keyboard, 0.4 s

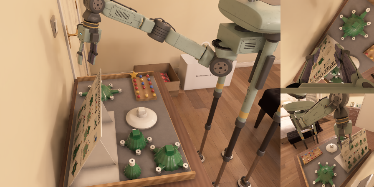R -243 441 860, -25 96 -12, 67 26 69, 46. Base. Camera 756, 0 59 81, 100 0 0

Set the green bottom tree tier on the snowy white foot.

> d3 f66 w56 i1 e13 l5 x1
